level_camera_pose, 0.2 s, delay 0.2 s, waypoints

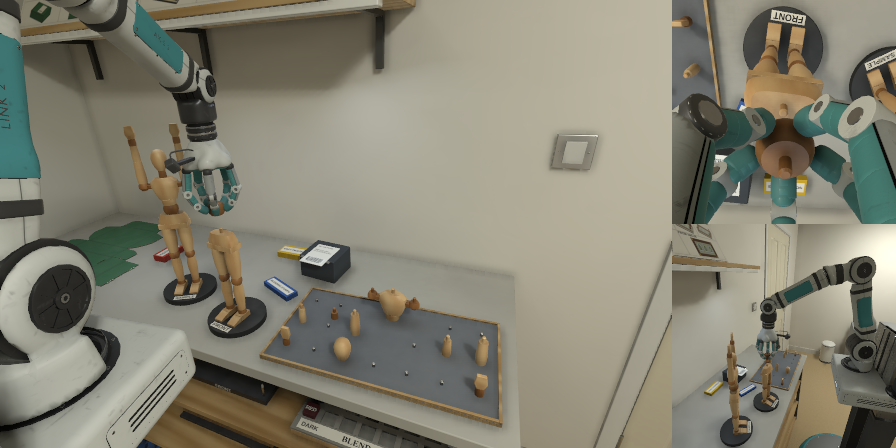R -284 282 757, 0 100 0, -27 0 96, 32, tips 0 -23 146, 23 -7 146, 15 20 146, -15 20 146, -23 -7 146. Camera 600, -2 41 91, 100 4 0
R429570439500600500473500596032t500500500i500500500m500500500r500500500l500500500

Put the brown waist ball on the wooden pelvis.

R429577439500600500473500596018t500513494i482506490m491485491r510485491l518505490
